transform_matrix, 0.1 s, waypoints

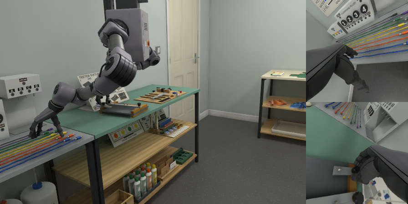R 300 -357 73, -1 -2 -100, 74 68 -2, 28, tips 15 25 124, 22 68 125, 5 68 125, -11 40 65, -27 37 59. L 320 390 133, 0 0 -100, -100 0 0, 96, tips 15 12 123, 26 -105 124, 5 -106 125, -16 -106 122, -40 -102 103. Base. Camera -267 1375 541, 11 -96 -26, -99 -10 -4
right matrix: -0.678 0.735 -0.005 0.300 0.735 0.677 -0.018 -0.357 -0.010 -0.016 -1.000 0.073; gripper: 0.028; thumb: 0.015 0.025 0.124; index: 0.022 0.068 0.125; middle: 0.005 0.068 0.125; ring: -0.011 0.040 0.065; little: -0.027 0.037 0.059
left matrix: 0.000 -1.000 -0.001 0.320 -1.000 0.000 -0.001 0.390 0.001 0.001 -1.000 0.133; gripper: 0.096; thumb: 0.015 0.012 0.123; index: 0.026 -0.105 0.124; middle: 0.005 -0.106 0.125; ring: -0.016 -0.106 0.122; little: -0.040 -0.102 0.103
base: 0.000 0.000 0.000

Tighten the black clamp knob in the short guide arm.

right matrix: -0.934 0.358 -0.004 0.302 0.358 0.934 -0.009 -0.358 0.001 -0.010 -1.000 0.074; gripper: 0.027; thumb: 0.015 0.026 0.124; middle: 0.005 0.069 0.125; ring: -0.012 0.041 0.065
left matrix: 0.000 -1.000 0.000 0.320 -1.000 0.000 -0.001 0.390 0.001 0.000 -1.000 0.133
